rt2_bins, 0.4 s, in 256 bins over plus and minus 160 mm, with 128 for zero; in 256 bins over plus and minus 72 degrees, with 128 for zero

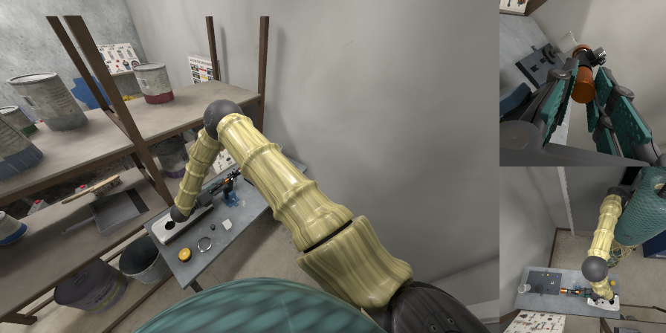R 724 -78 159, 46 -89 0, -67 -35 66, 22. Base. Head -19 42. Camera 130 -28 800, 70 -24 -67, -32 -95 0

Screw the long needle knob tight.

0 128 128 129 133 119 128 255 128 128 128 128 128
